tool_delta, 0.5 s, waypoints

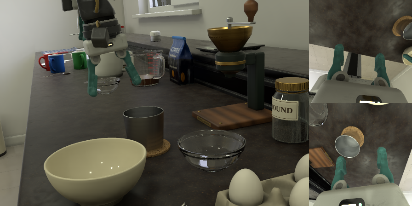R -86 122 629, 11 99 3, -93 12 -35, 72. L -169 36 825, 0 100 0, 32 0 -95, 72. Camera 263, -2 25 97, 100 7 0

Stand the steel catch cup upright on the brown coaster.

R500504485500500500500 L500500500500500500500
